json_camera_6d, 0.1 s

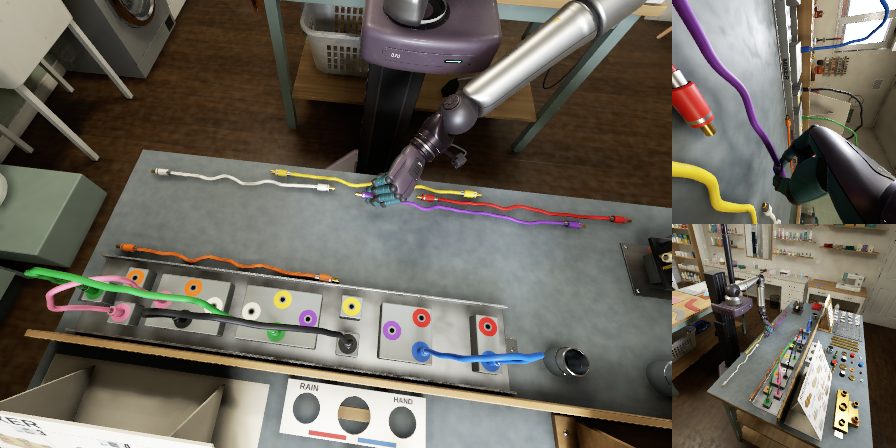R 79 -65 689, -75 22 63, -14 87 -47, 3, tips 14 34 124, 16 59 125, 7 45 63, -10 43 56, -22 42 51. Base. Camera 1506, 1 -42 -91
{"arm": {"position": [0.079, -0.065, 0.689], "rotation": [0.651, 0.438, 0.620, -0.136, 0.871, -0.472], "gripper": 0.003, "thumb": [0.014, 0.034, 0.124], "index": [0.016, 0.059, 0.125], "middle": [0.007, 0.045, 0.063], "ring": [-0.010, 0.043, 0.056], "little": [-0.022, 0.042, 0.051]}, "base": [0.000, 0.000, 0.000]}

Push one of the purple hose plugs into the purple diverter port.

{"arm": {"position": [0.029, -0.047, 0.657], "rotation": [0.651, 0.438, 0.620, -0.137, 0.871, -0.472], "gripper": 0.000, "thumb": [0.017, 0.051, 0.118], "index": [0.019, 0.042, 0.119], "middle": [0.007, 0.045, 0.063], "ring": [-0.010, 0.044, 0.056], "little": [-0.021, 0.042, 0.051]}, "base": [0.000, 0.000, 0.000]}
